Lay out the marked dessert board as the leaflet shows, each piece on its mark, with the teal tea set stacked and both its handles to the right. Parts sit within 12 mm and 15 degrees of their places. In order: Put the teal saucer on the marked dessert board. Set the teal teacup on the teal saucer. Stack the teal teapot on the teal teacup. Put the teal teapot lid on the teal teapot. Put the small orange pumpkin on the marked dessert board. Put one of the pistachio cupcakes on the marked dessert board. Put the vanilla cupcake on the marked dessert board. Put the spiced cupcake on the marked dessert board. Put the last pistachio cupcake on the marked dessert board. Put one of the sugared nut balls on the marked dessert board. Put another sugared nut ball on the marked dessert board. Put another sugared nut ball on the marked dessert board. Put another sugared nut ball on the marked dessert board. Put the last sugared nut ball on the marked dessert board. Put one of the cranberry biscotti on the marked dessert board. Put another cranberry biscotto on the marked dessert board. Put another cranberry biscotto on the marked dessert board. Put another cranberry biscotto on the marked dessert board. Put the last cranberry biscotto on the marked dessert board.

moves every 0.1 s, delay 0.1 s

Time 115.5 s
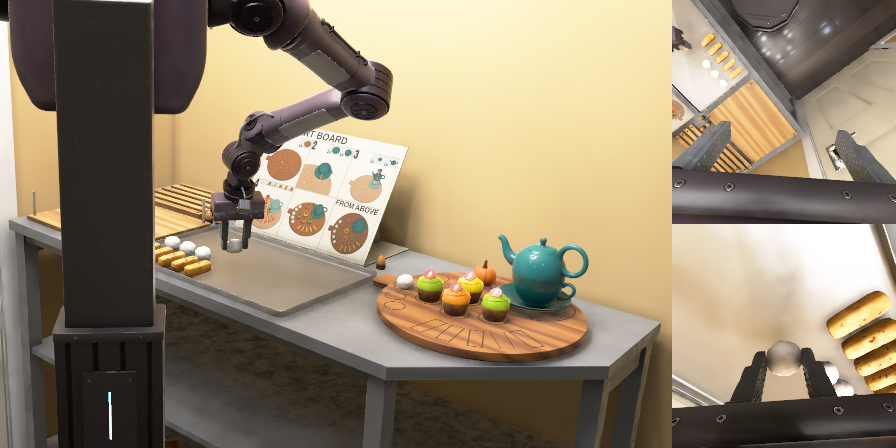C517 R456654707493597524405500469036e520556656 L349523709500600500401500483110e332455634

R548497475500508501500
R547498476500508500500
R547498475499507500500
R547498475500507500500
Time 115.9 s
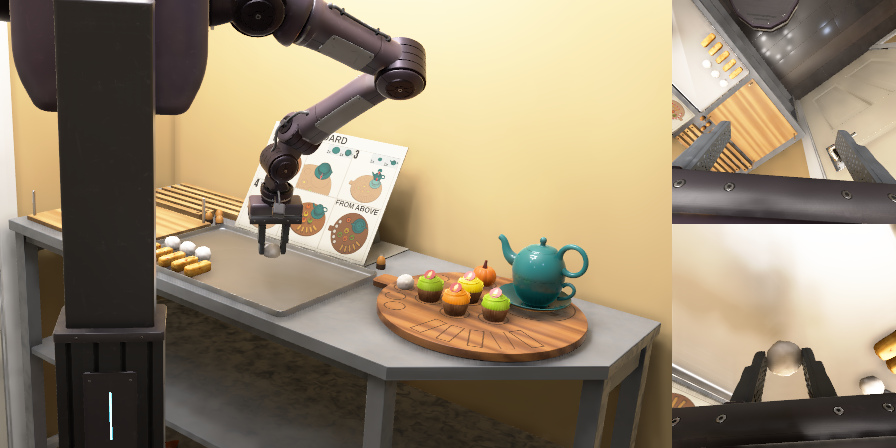C517 R478653696495597524402500480036e534544646 L350523709500600500401500483110e332455634

R547498475500508500500
R547497475500508500500
R547497475500508500500
R547498474500508500500
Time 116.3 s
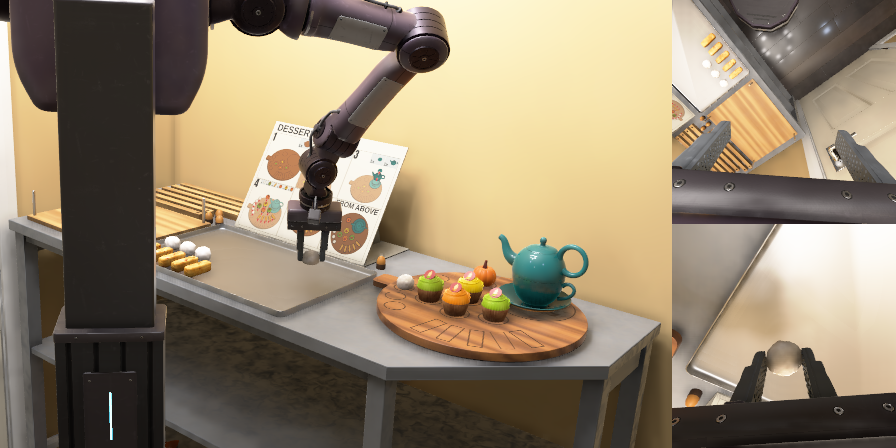C517 R500652686498597524400499492036e541530637 L350522709500600500401500483110e332455634

R548498474500508499500
R548498475500508499500
R547499475500507500500
R546500475501507500500
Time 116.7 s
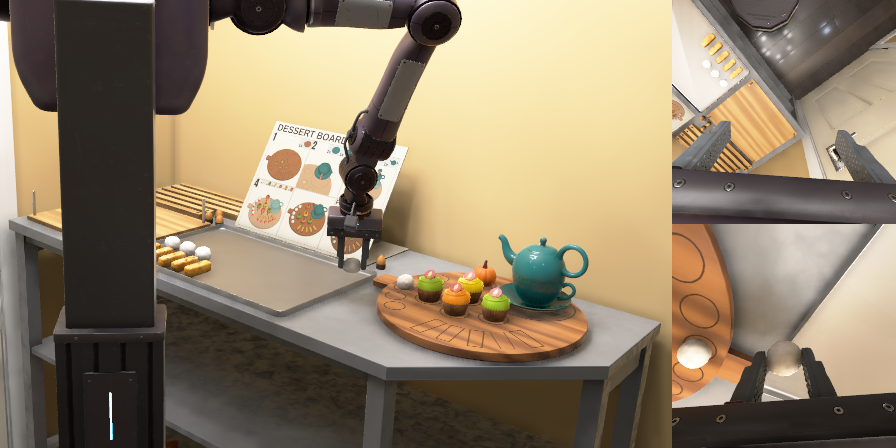C517 R519651677501597524400500503036e544517632 L350523709500600500401500483110e332455634

R544504477501507500500
R539509479500506500500
R525514486500504500500
R511517493
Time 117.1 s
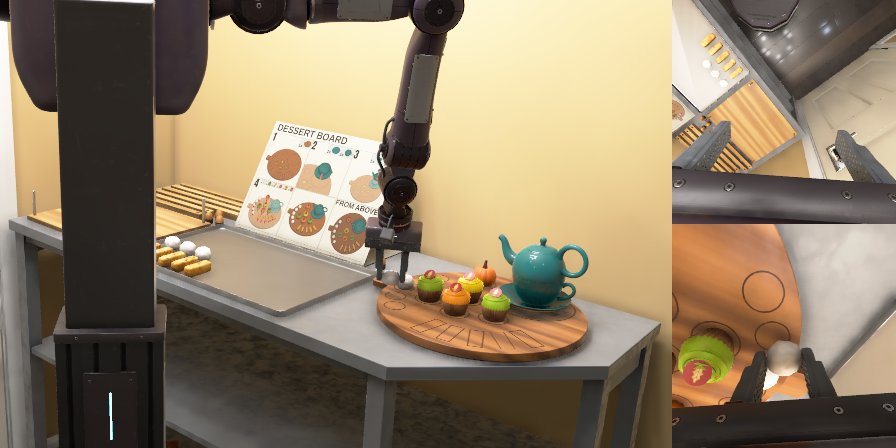C517 R540654667503597524401499514036e544513630 L350522709500600500401500483110e332455634

R503514497500500499500
R500509498500500499510
R499504499
R499501499
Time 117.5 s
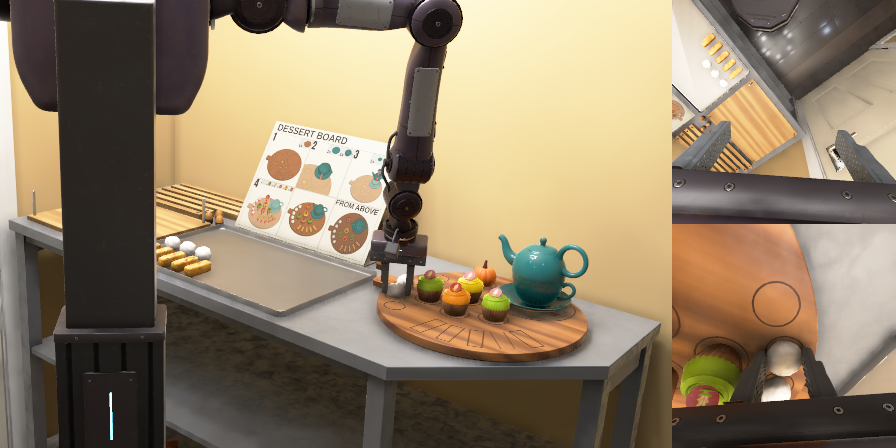C517 R542660666503597524401500515036e544519631 L350523709500600500401500483110e332455634

hold
hold
hold
hold
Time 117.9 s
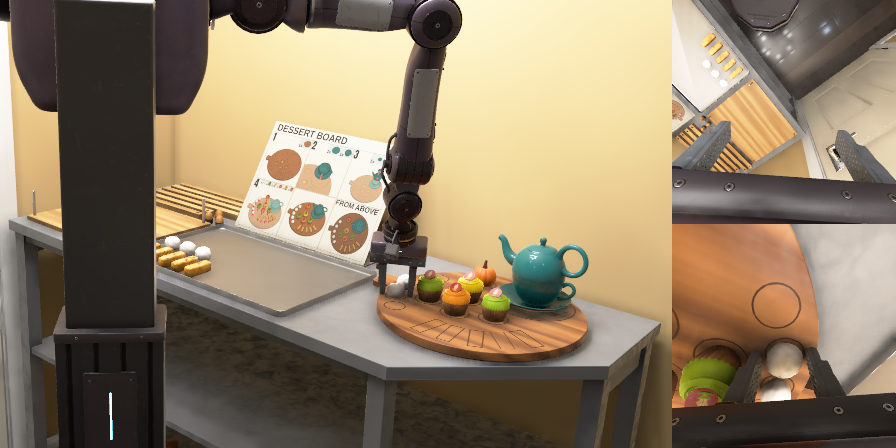C517 R542661666504597524401500515046e544519631 L350523709500600500401500483110e332455634

hold
hold
hold
R498486499
R494474502500499500500
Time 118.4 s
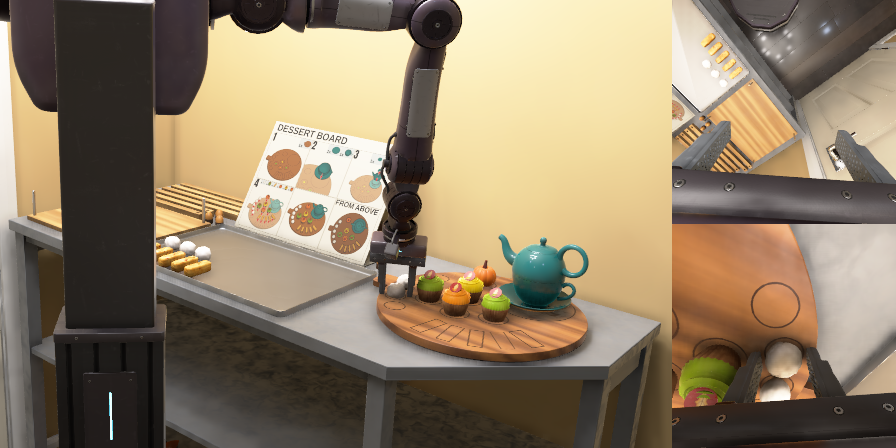C517 R542660666504597524401500515046e544519631 L350523709500600500401500483110e332455634

R480474510500496500500
R464480518500493500500
R456489522500492500500
R454496523500491500500
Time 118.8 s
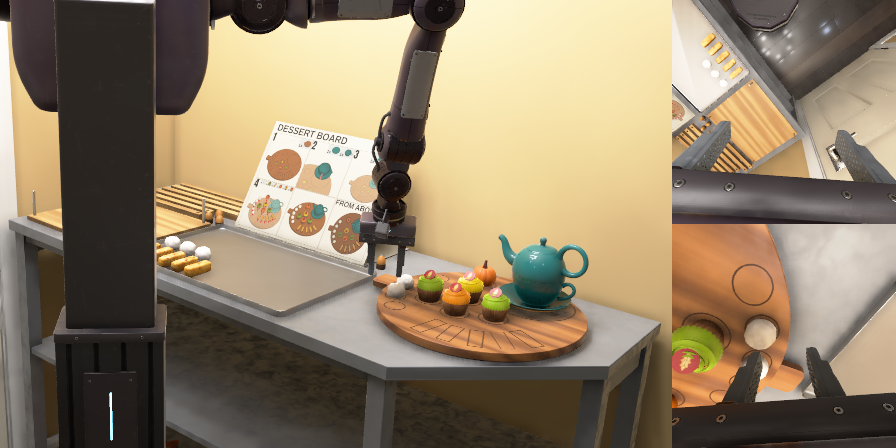C517 R533650670502597524400500509046e544511630 L350522709500600500401500483110e332455634

R453499523500490500500
R453500524500490500500
R453500523500490500500
R454500524500490500500
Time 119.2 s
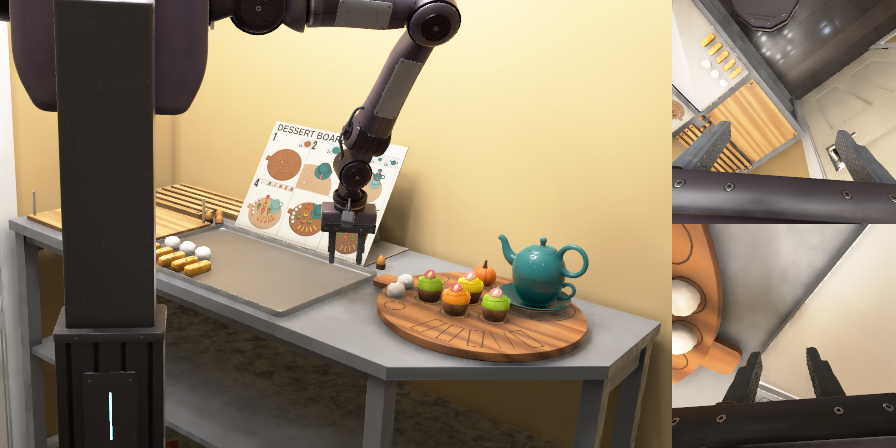C517 R512650681499597524400500494046e544519632 L350523709500600500401500483110e332455634

R453500524500490500500
R453500523500490500500e489530519
R454500523500490500500
R454500524500490500500
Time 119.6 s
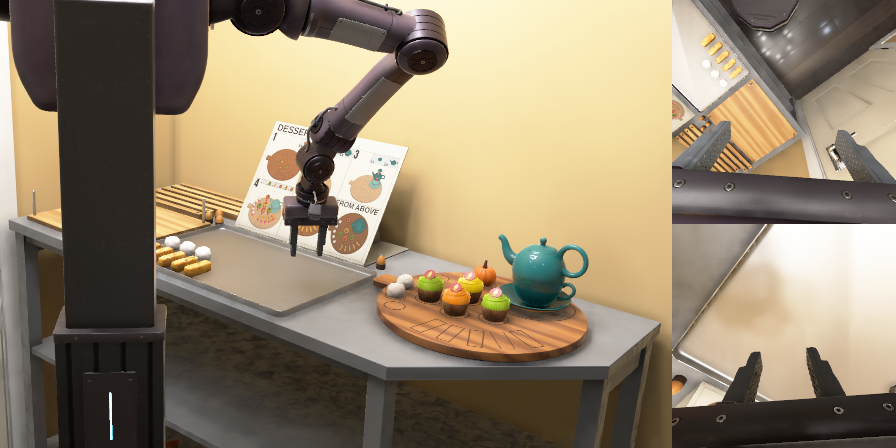C517 R492650691495597524402500479046e540532638 L350522709500600500401500483110e332455634

R453501523500490500500
R453500524500490500500
R454500523500490500500
R454500523500490500500
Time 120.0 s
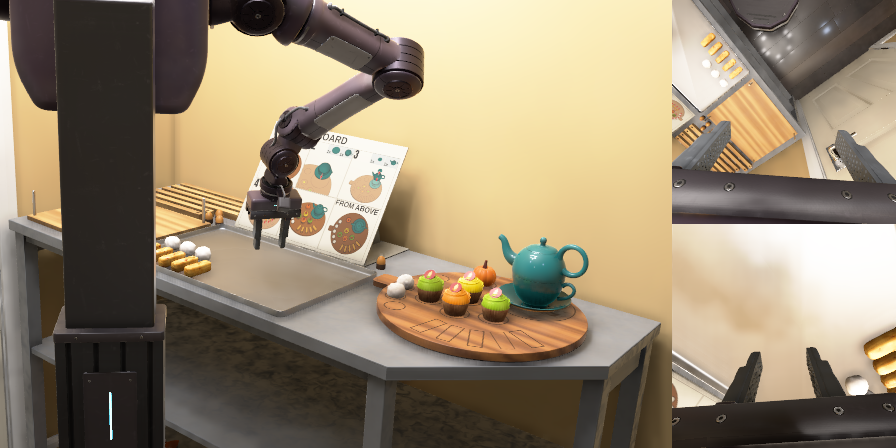C517 R471651702491597522407500463046e532545648 L350523709500600500401500483110e332455634

R454500523500491500500
R454500523500491500500
R454501523501490500500e464515528
R457502521501491500500
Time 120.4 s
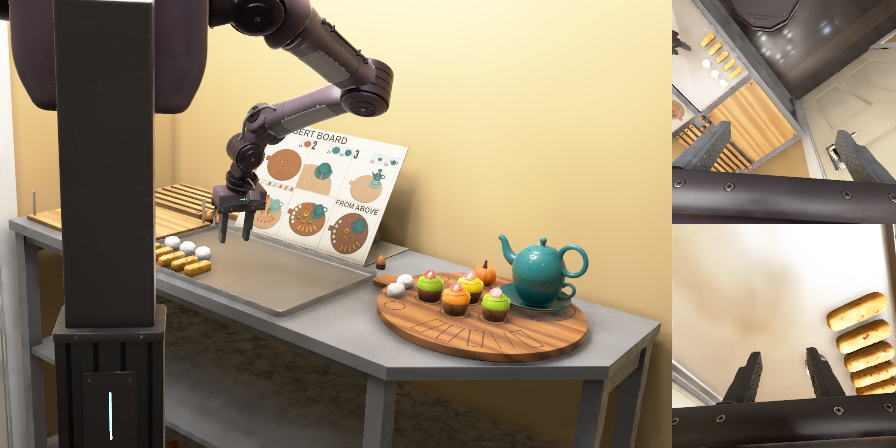C517 R450651712487597520413499450046e518556659 L350523709500600500401500483110e332455634

R466505516500493500500
R476508510500496500500
R488505505
R497501501501499500500
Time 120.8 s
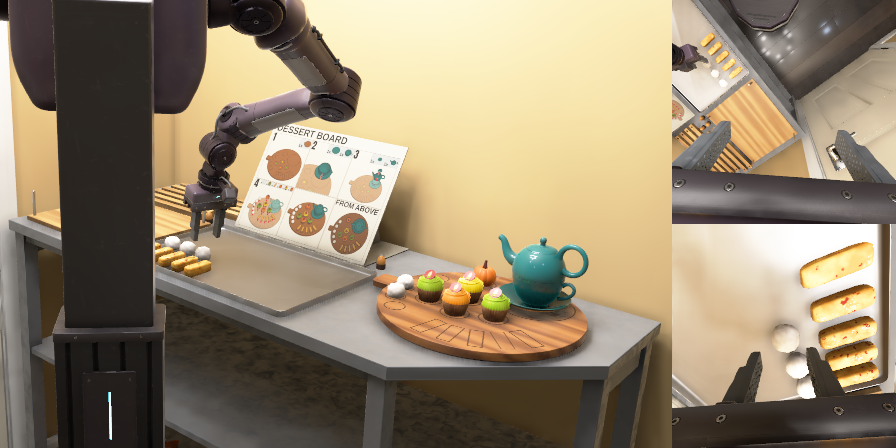C517 R434654720485597519419500441046e504560667 L349523709500600500401500483110e332455634

R501499499
R501499498500500500500
hold
R500501499
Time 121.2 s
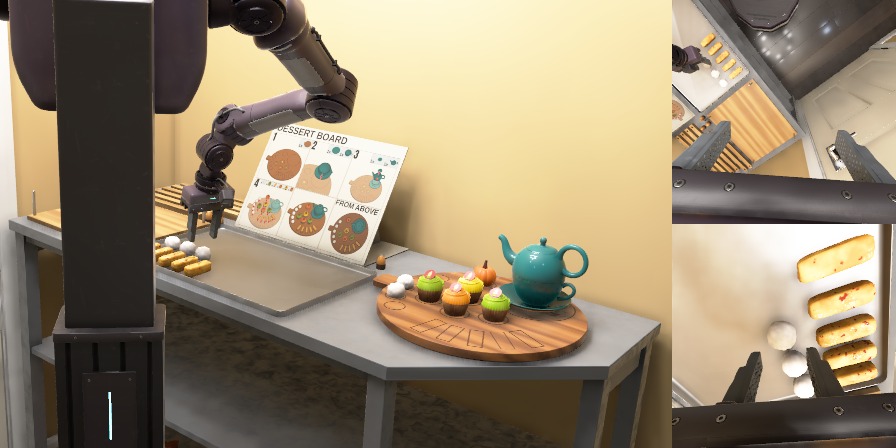C517 R433654720485597519420500440046e503560667 L349522709500600500401500483110e332455634

R500509499
R501517499
R500518499
R500515499500500500485
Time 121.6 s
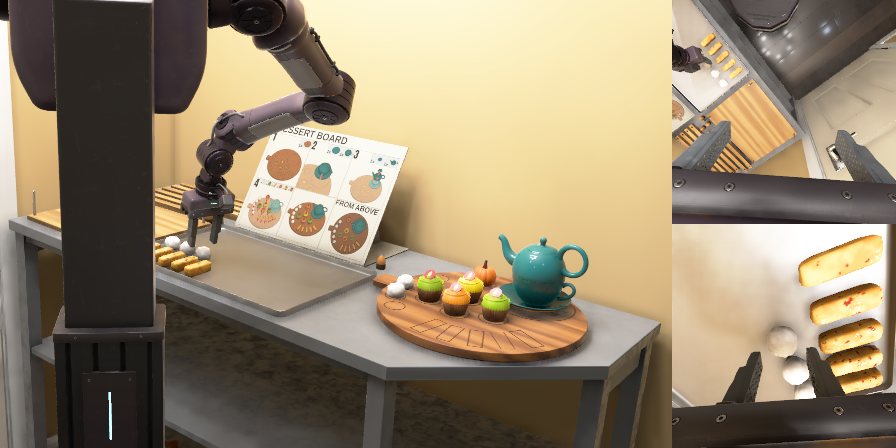C517 R434659720485597519420500440046e502562667 L349523709500600500401500483110e332455634

R500511498
R500507499
R500504499
R500502499
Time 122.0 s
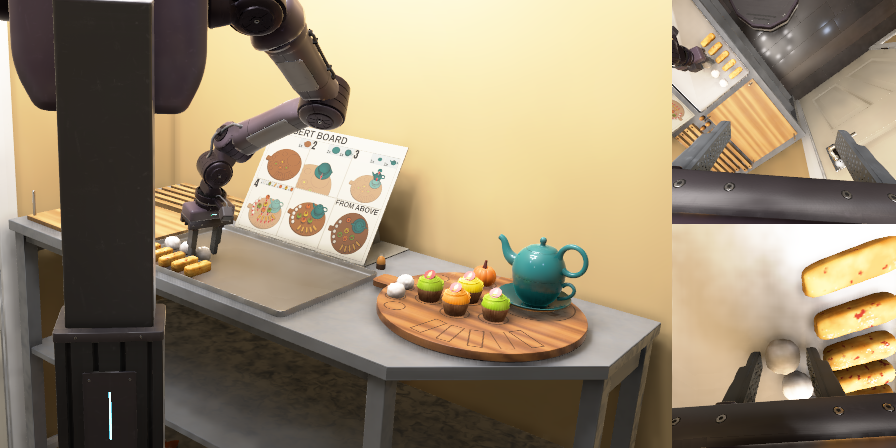C517 R434664720485597519420500440046e500564666 L349523709500600500401500483110e332455634

hold
hold
hold
hold
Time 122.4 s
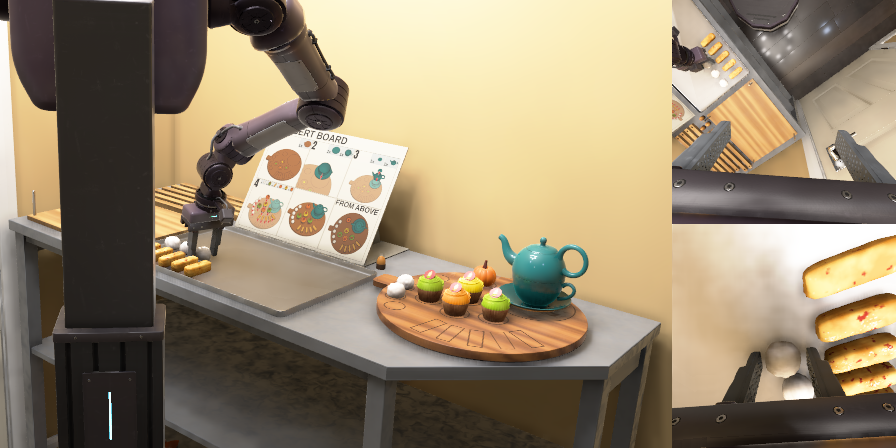C517 R434665720485597519420500440046e500564666 L349523709500600500401500483110e332455634

hold
hold
R502486498500500500495
R506475495
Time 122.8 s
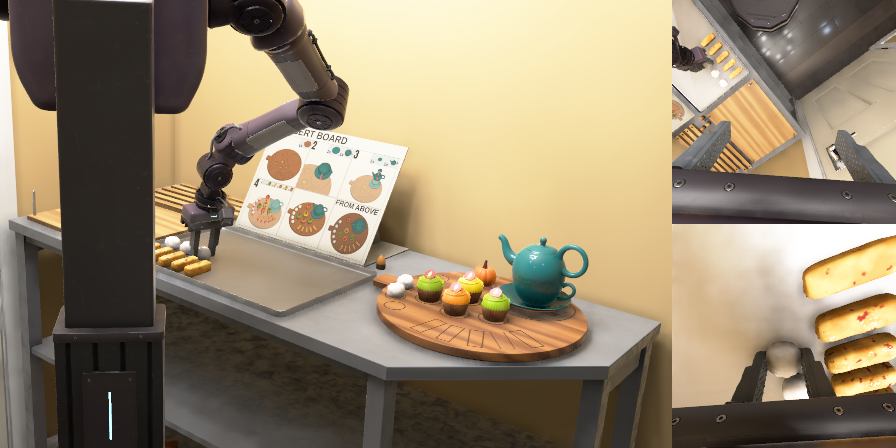C517 R434664720485597519420500440035e500564666 L349523709500600500401500483110e332455634

R519474487e525486495
R532478478
R539486472
R542494470
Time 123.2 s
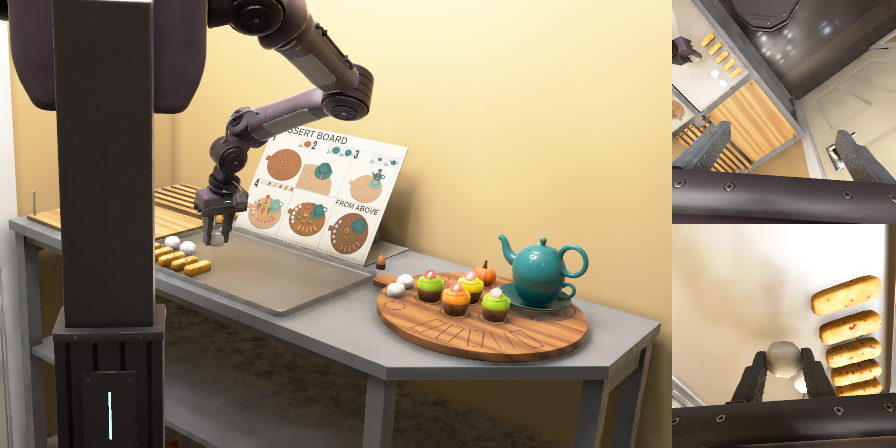C517 R444654714485597519420500440035e511558663 L349523709500600500401500483110e332455634

R543497470
R543498470
R542499470
R542499470
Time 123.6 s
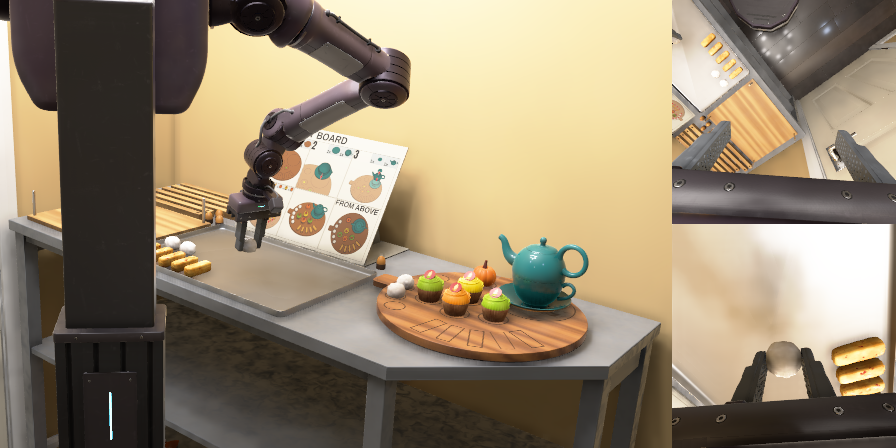C517 R464653701485597519420500440035e528549652 L350522709500600500401500483110e332455634

R542498470
R543498470
R542498470
R542498470
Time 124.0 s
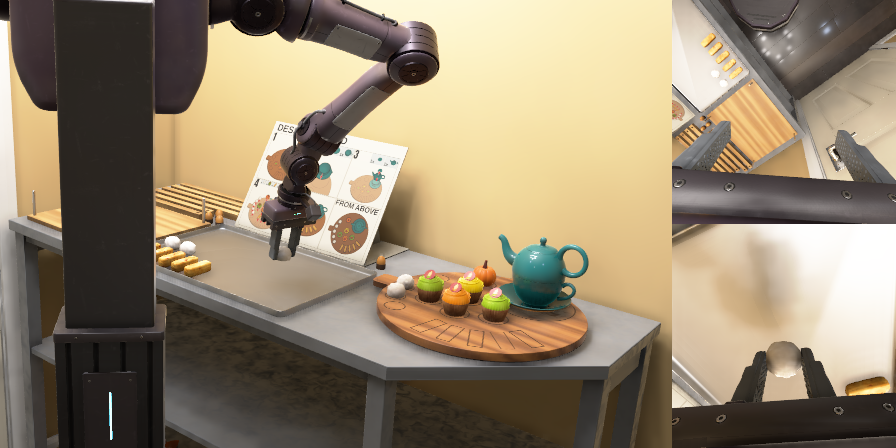C517 R483652689485597519420500440035e538536641 L350523709500600500401500483110e332455634

R542498470
R542498470
R542498470
R542498471
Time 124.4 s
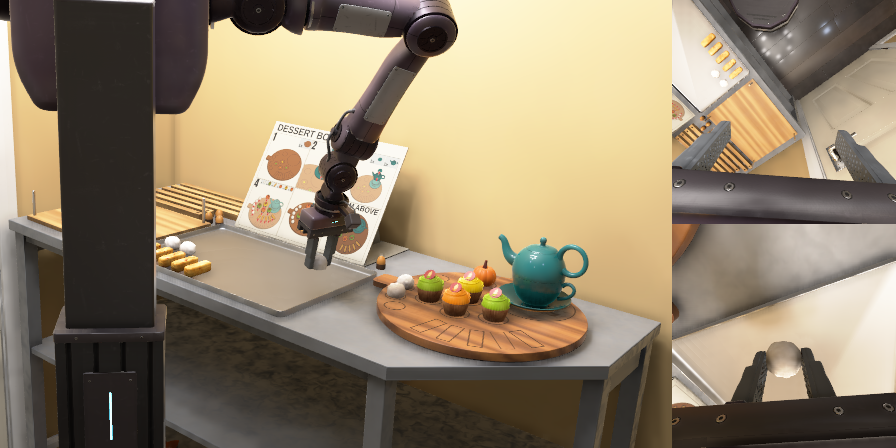C517 R503651676485597519420500440035e543522633 L350523709500600500401500483110e332455634

R542498471
R543498470
R542499470
R542500470
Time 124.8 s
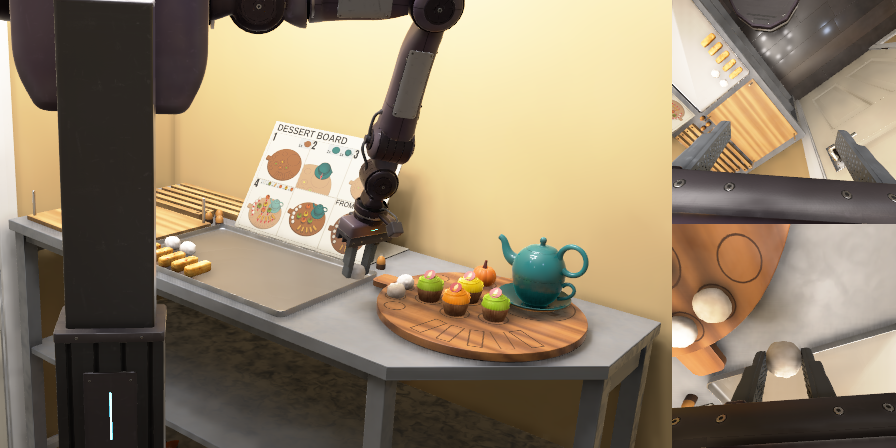C517 R523651664485597519420500440035e544512630 L350523709500600500401500483110e332455634

R538505472
R533511476
R521515485
R509516492
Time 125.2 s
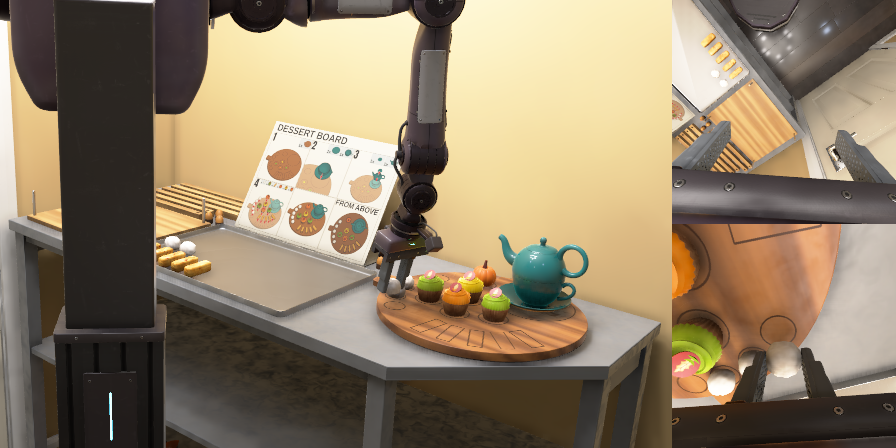C517 R538654654485597519420499440035e544511629 L350523709500600500401500483110e332455634

R502513496
R500509499500501500512
R499505499
hold
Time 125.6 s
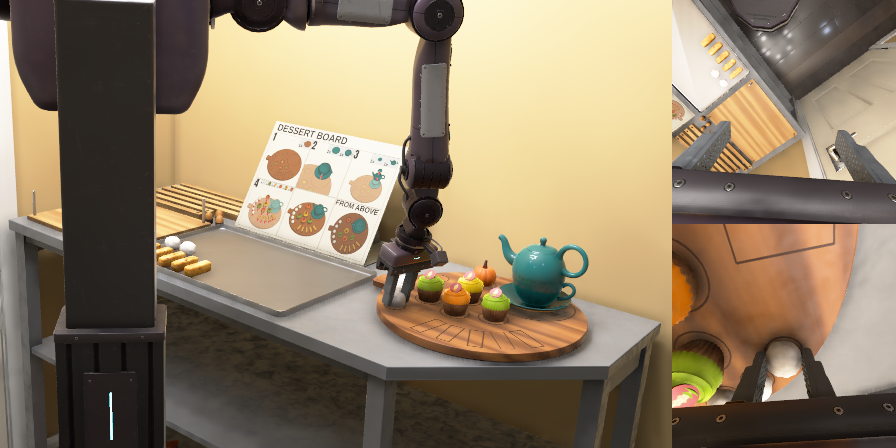C517 R540660652485597519420499441035e544517630 L350523709500600500401500483110e332455634

hold
hold
hold
R497486501
R491473505
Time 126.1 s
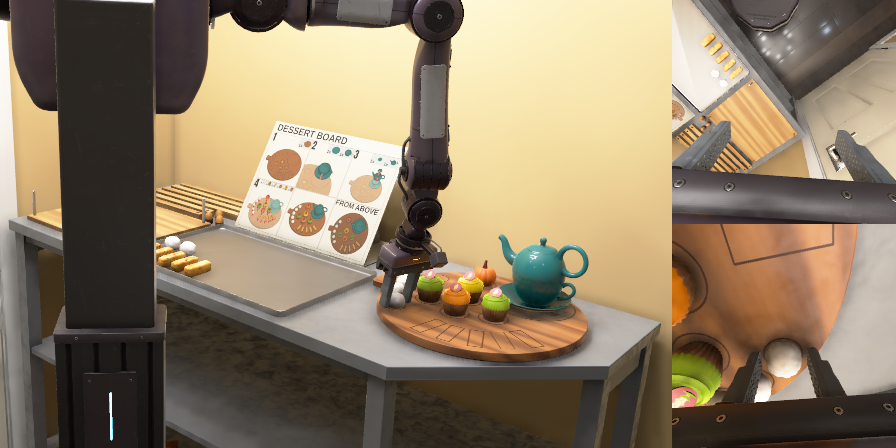C517 R540660652485597519419499441047e544517630 L350523709500600500401500483110e332455634

R477476515500502499500
R462486524500505500506
R456493530500506500500
R456497530500506500500
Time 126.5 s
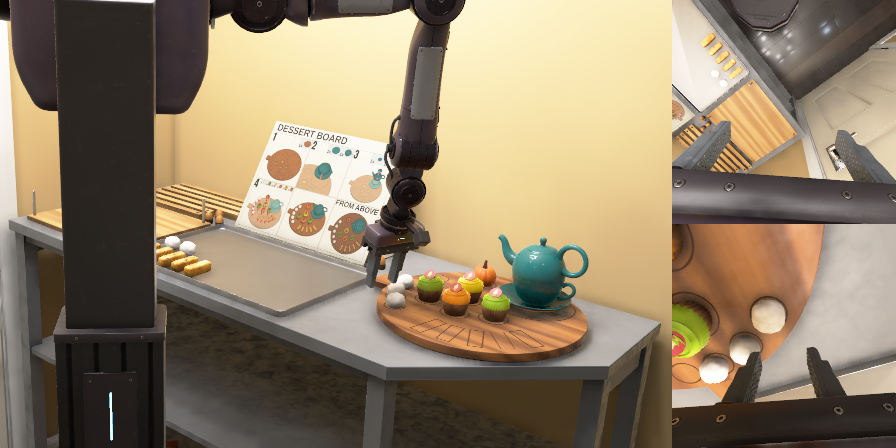C517 R531652658486597520417499444047e544510629 L350523709500600500401500483110e332455634

R455499530500506500500
R455499530500505500500
R455499529500505500500
R455499529501506500500
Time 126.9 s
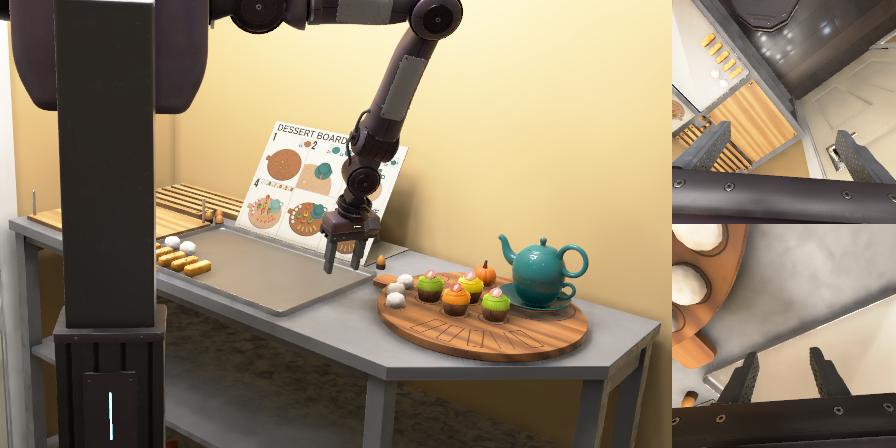C517 R511651672488597521413500451053e544516631 L350523709500600500401500483110e332455634

R454499530501506500500
R455500530500506500500e490534519
R456500530500506500500e487533523
R456499530500506500500
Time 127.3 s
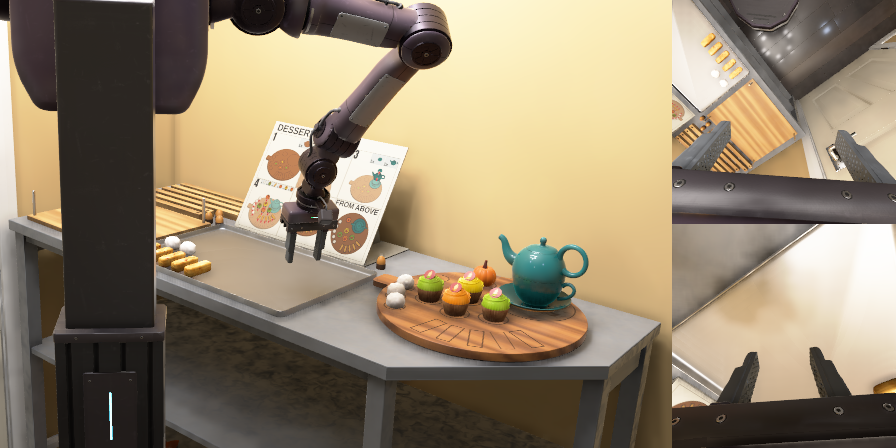C517 R490651685490597522408500460053e541530637 L350523709500600500401500483110e332455634

R455499529500506500500
R455499529500506499500
R455499529500506500500
R455499529500506500500
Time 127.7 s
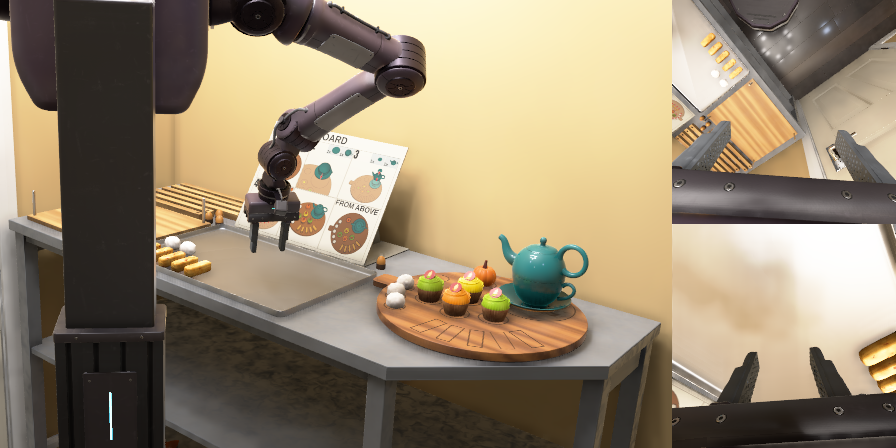C517 R470651699492597523405500468053e532545648 L350523709500600500401500483110e332455634

R455499529500506500500
R455499529500506500500
R456500529500505500500e457519530
R456499530500505500500
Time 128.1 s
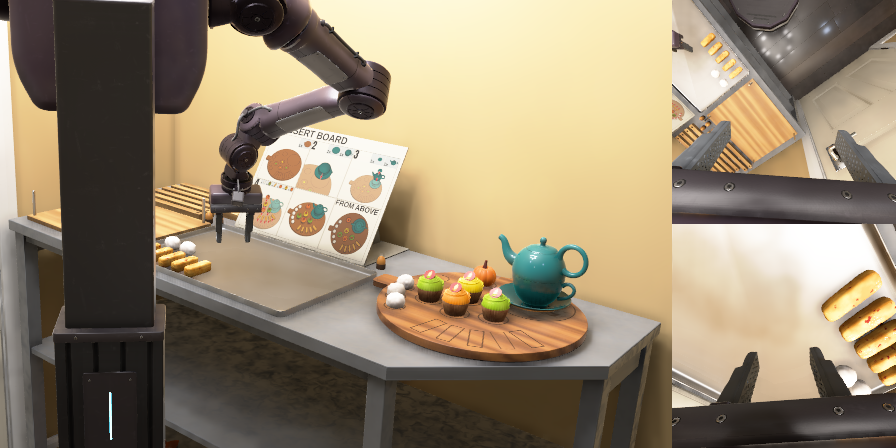C517 R450651712494597523403499478053e516557659 L350523709500600500401500483110e332455634

R456500529500506500500
R458502527501506499500
R466504521501504499500
R477507514500502500500
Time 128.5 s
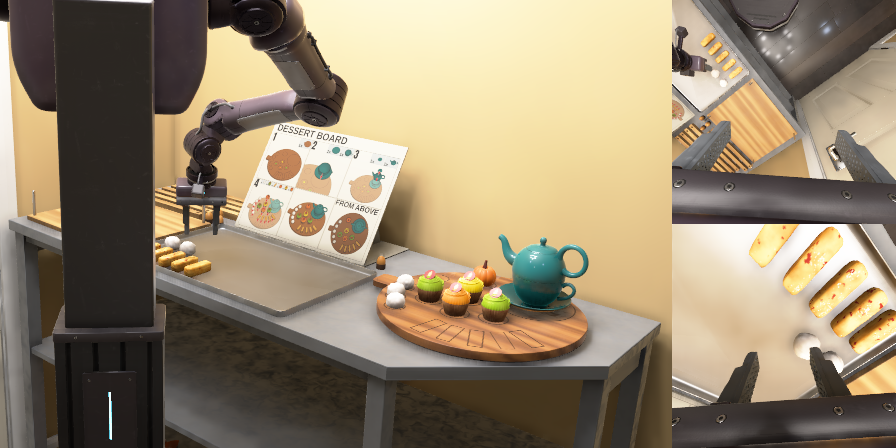C517 R432652723496597523401499485053e496563669 L349523709500600500401500483110e332455634

R489505507
hold
R502499499501501500500
hold
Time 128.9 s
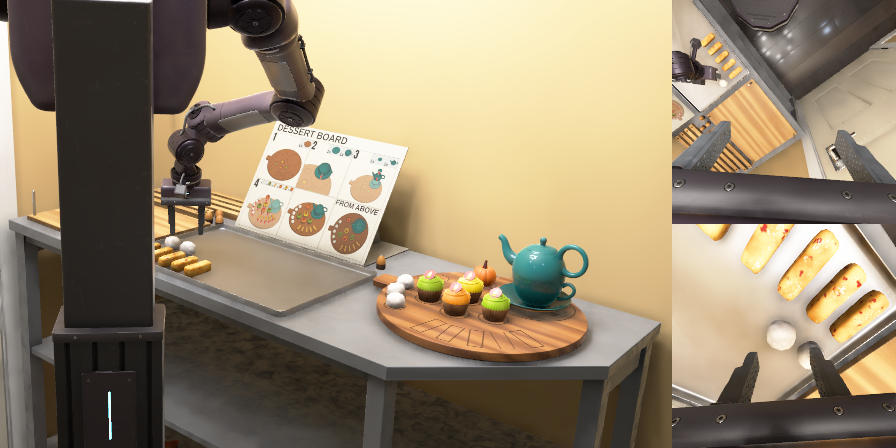C517 R423654729497597523401500488053e487564672 L349523709500600500401500483110e332455634

hold
R500509499
R500518499500499500500
R499519499
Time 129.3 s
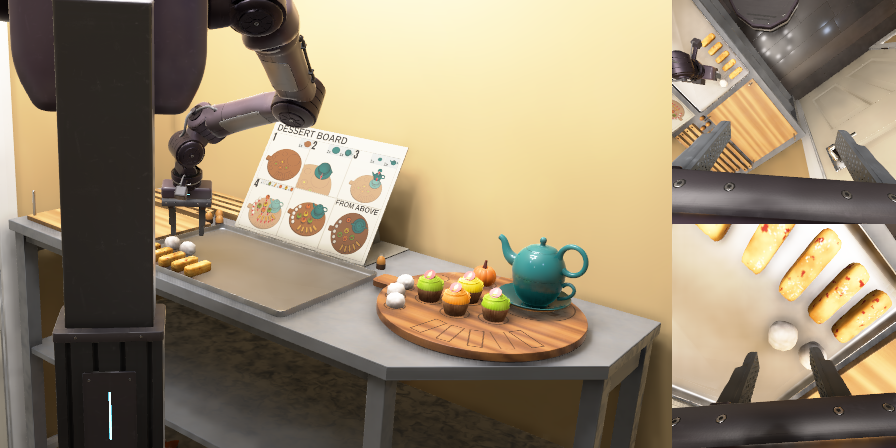C517 R424656729498597524401500489053e487565672 L349523709500600500401500483110e332455634

R500515499500500501479
R501511498
R500507498501500500500
R500504498
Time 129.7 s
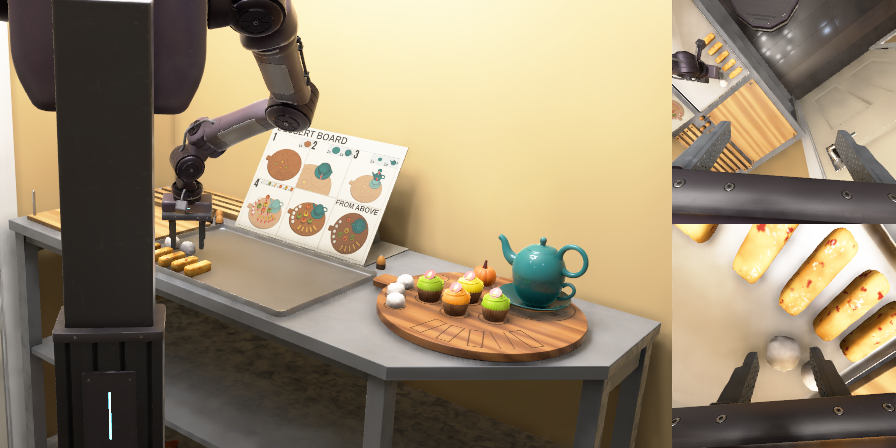C517 R424663729497597523401500488053e485566671 L349523709500600500401500483110e332455634

hold
R500500499
hold
hold
R500499499500500500494
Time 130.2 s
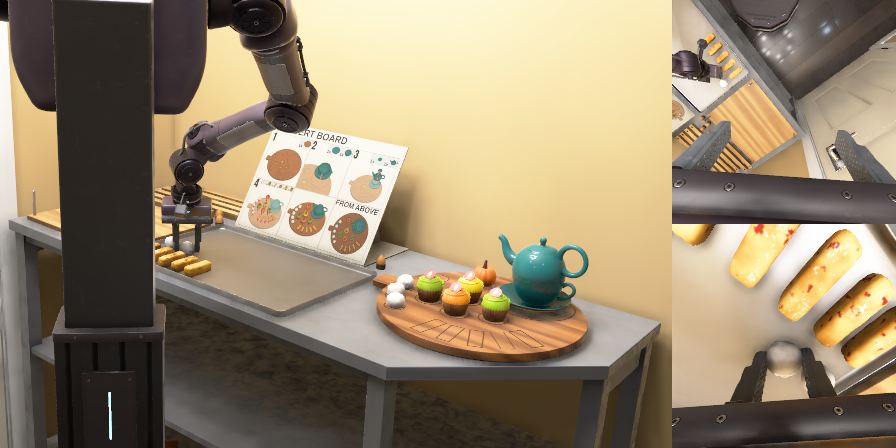C517 R424665729497597524401500488035e484567670 L349523709500600500401500483110e332455634

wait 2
R503487499e504494504
R508475497
R522474492
R537479486
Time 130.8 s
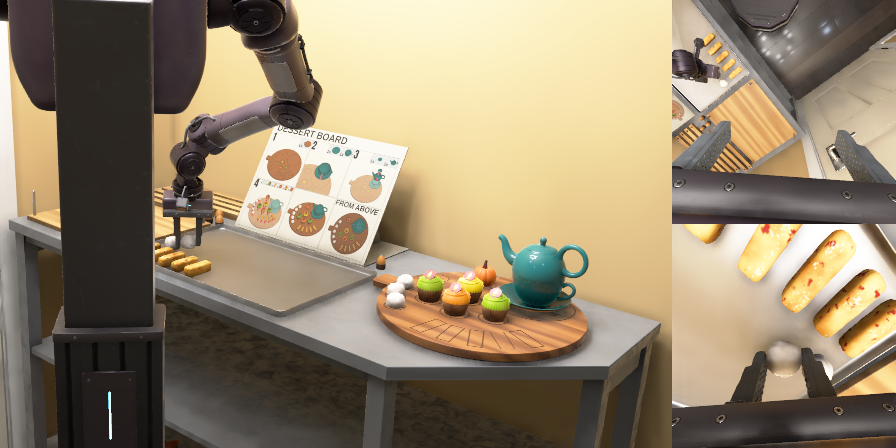C517 R425659728497597524401500488035e488565671 L349523709500600500401500483110e332455634

R546486484
R549493484
R550498483
R549498483e536483483
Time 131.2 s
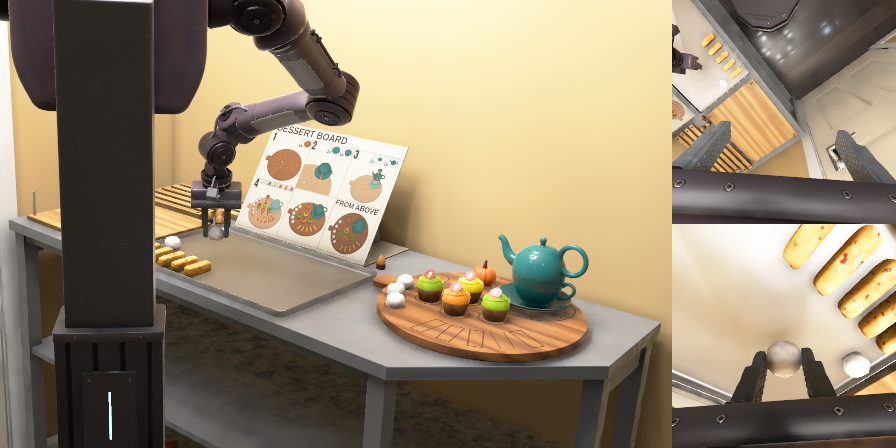C517 R444653723497597524401500488035e506561665 L349522709500600500401500483110e332455634

R549498483
R549498483
R549498483
R549499483
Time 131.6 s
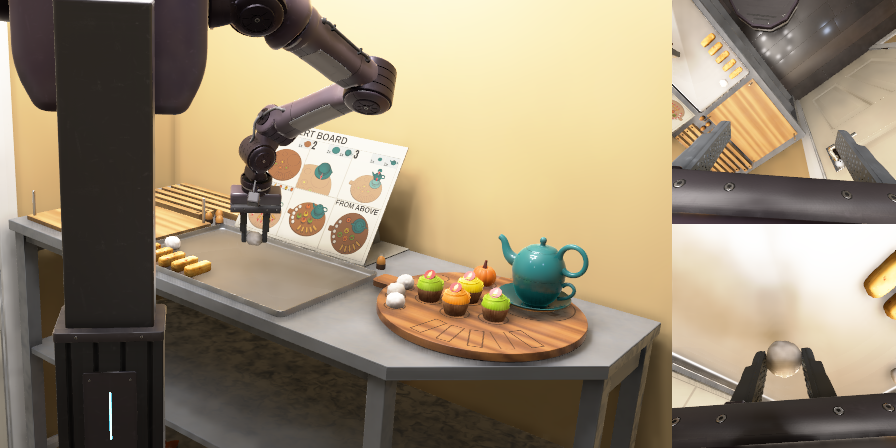C517 R464653717497597524401500488035e523552656 L349523709500600500401500483110e332455634

R549499483
R548498484
R548498484
R548498483
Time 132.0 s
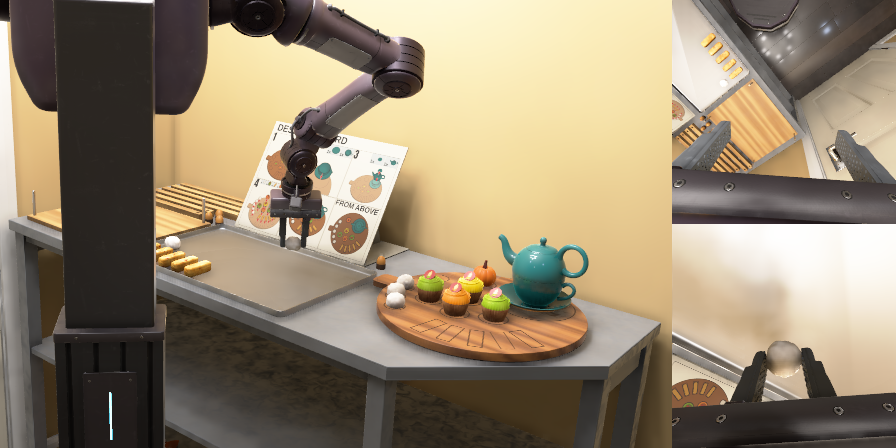C517 R489652709497597524401500488035e534542646 L350522709500600500401500483110e332455634

R548498482
R549498482
R549498483
R549498483
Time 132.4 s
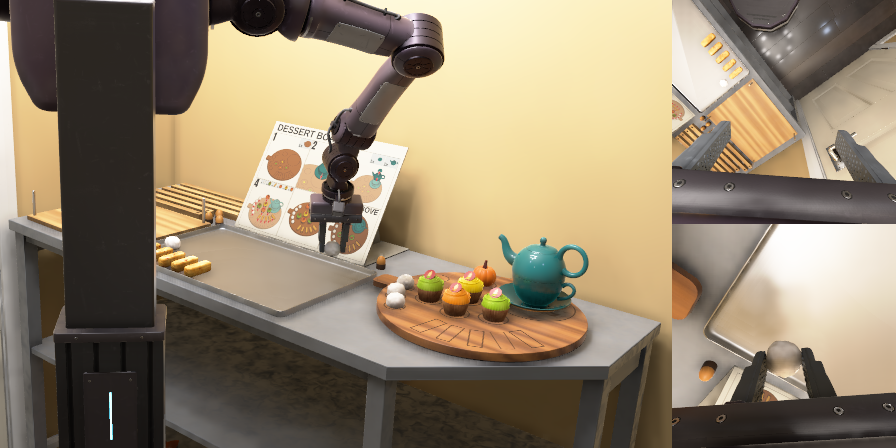C517 R511652703497597524401500488035e540531638 L350523709500600500401500483110e332455634

R549498483
R548498483
R548499483
R548500483
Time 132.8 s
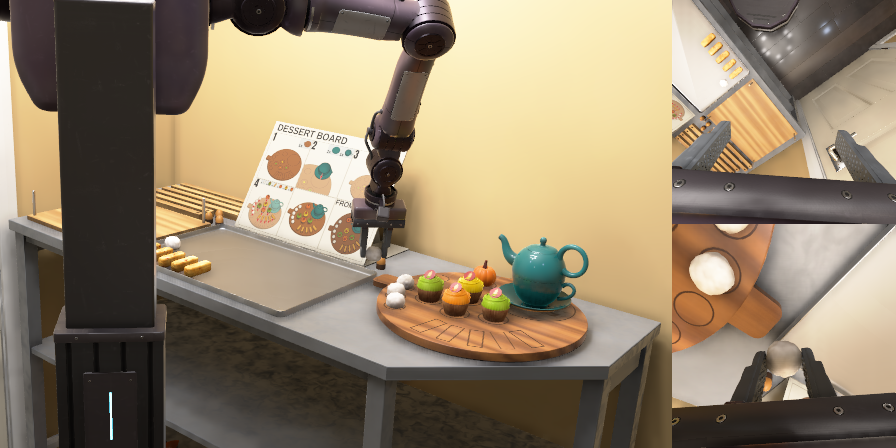C517 R533651696497597524401500488035e543523634 L350523709500600500401500483110e332455634

R544505484
R537510486
R524514491
R511516495
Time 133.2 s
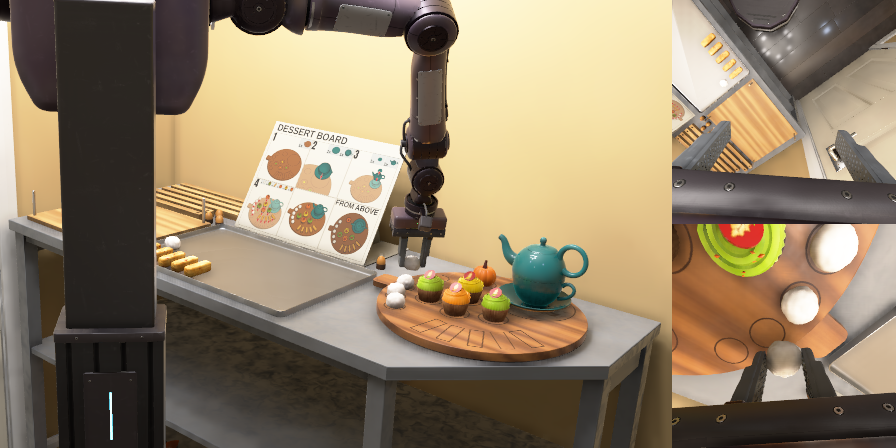C517 R551653690497597524401500488035e543522633 L350523709500600500401500483110e332455634

R503514498
R500509499500500499511
hold
R499500498500500500500
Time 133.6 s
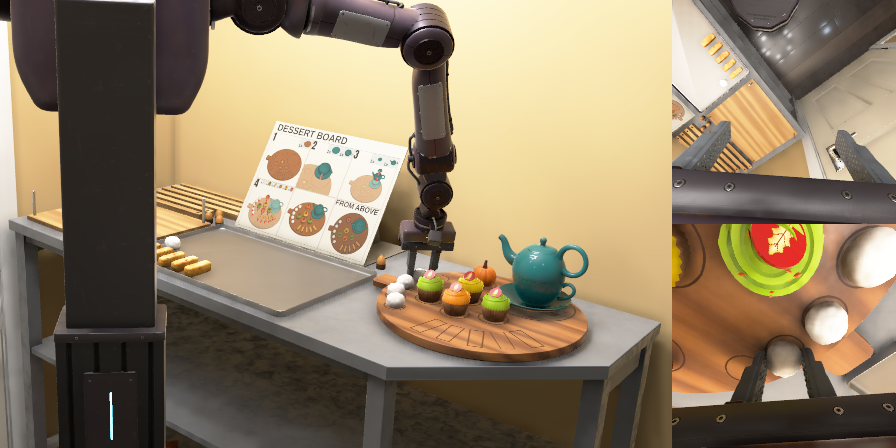C517 R556660689497597524401500488035e542528634 L350523709500600500401500483110e332455634

hold
hold
hold
hold
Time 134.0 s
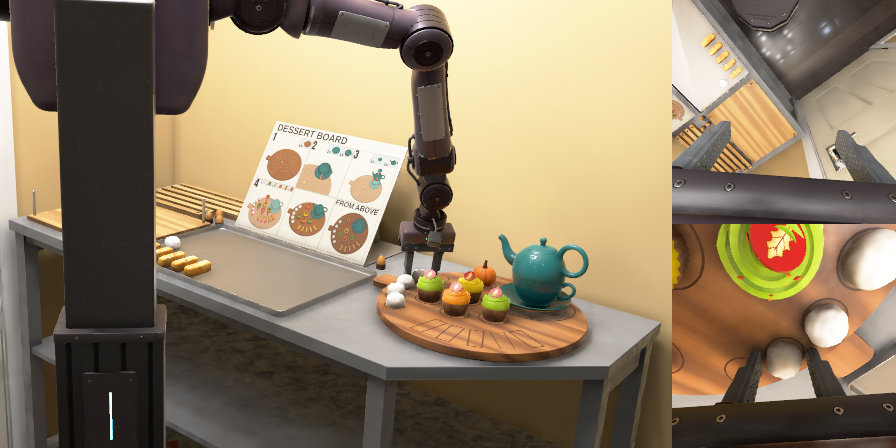C517 R556661689497597524401500488046e542529634 L350523709500600500401500483110e332455634

hold
hold
hold
hold
hold
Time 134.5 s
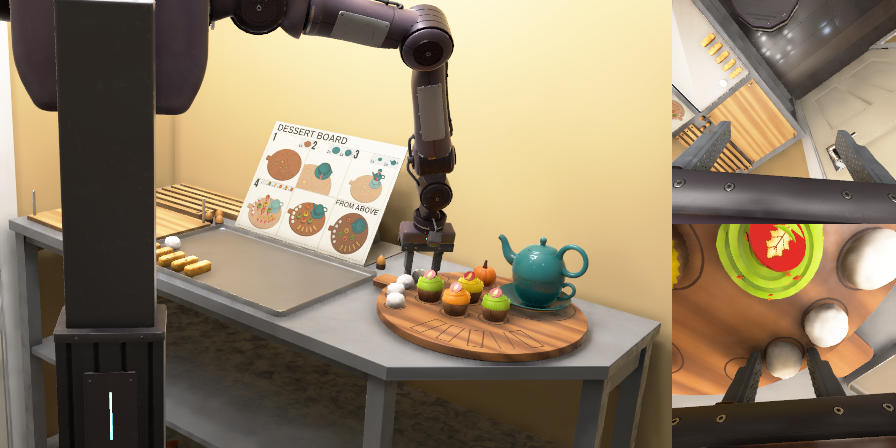C517 R556661689497597524401500488046e542529634 L350523709500600500401500483110e332455634

hold
R496485500
R490473502
R475476508500497500500
R457485514500493500500
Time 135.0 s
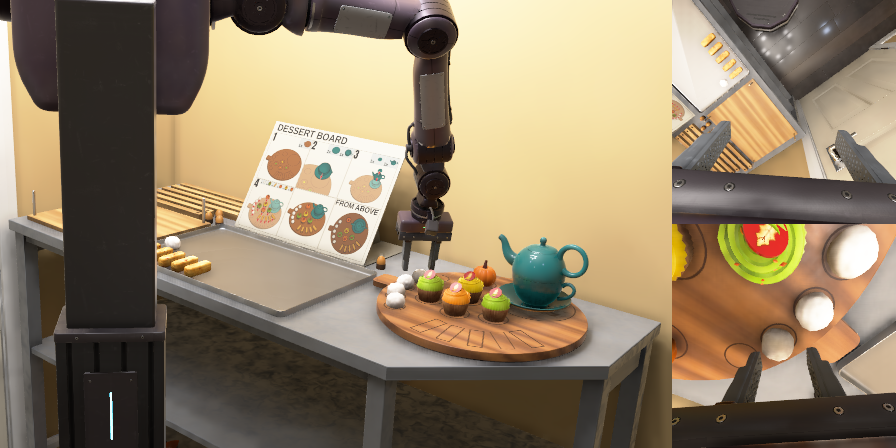C517 R553654690497597524401500487046e543523633 L350523709500600500401500483110e332455634

R449492517500492500500
R449497518500492500500
R448499518500491500500
R449499518500492500500
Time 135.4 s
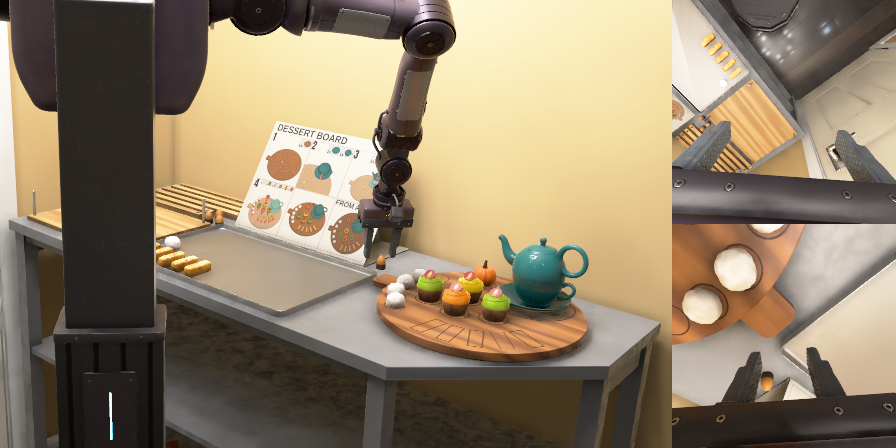C517 R531651698494597523403500475046e543523634 L349523709500600500401500483110e332455634

R449499516500492500500e494517513
R448499517500492500500
R448499518500492500500
R449500517500492500500
